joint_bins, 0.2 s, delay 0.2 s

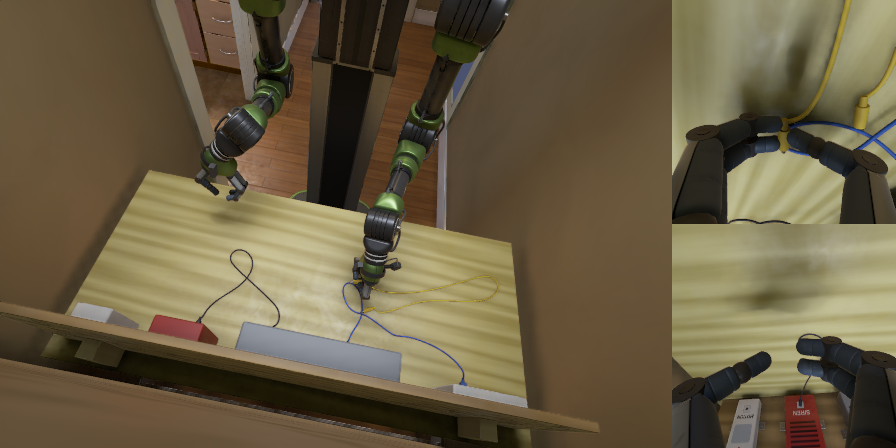R joints -3 -24 139 -41 -100 -95, 343 -280 147, 24 0 -97, -1 100 0, 24, tips 0 -21 130, 12 20 130, -12 20 131. L joints -13 -10 107 -13 -58 -148, 462 141 17, 3 -12 -99, 97 23 0, 4, tips 0 11 128, 12 -10 130, -12 -10 130. Torso joints 692. Base. Camera 828 41 955, -50 0 -87, -17 98 10

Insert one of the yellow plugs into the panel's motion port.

128 128 128 128 128 128 48 128 128 128 128 128 128 128 128 128 121 151 116 110 91 168 0 128 128 128 128 128 128 128 128 128 128 128 128 128
